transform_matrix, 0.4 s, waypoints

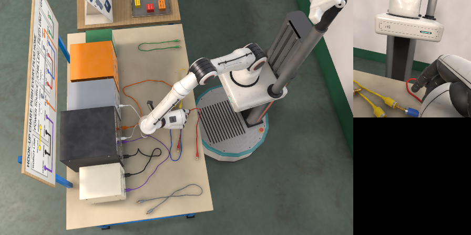R 478 52 33, -31 -40 -86, -94 28 21, 55, tips 21 14 177, 21 119 178, 9 62 105, -14 57 94, -31 55 85. Base. Camera 763 695 1683, -15 -35 -93, -94 33 3
matrix: -0.162 -0.937 -0.311 0.478 -0.871 0.284 -0.401 0.052 0.464 0.206 -0.862 0.033; gripper: 0.055; thumb: 0.021 0.014 0.177; index: 0.021 0.119 0.178; middle: 0.009 0.062 0.105; ring: -0.014 0.057 0.094; little: -0.031 0.055 0.085
base: 0.000 0.000 0.000

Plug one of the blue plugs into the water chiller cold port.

matrix: -0.194 -0.962 -0.191 0.476 -0.859 0.261 -0.441 0.059 0.474 0.079 -0.877 0.024; gripper: 0.035; thumb: 0.022 0.027 0.164; index: 0.023 0.102 0.158; little: -0.030 0.055 0.084
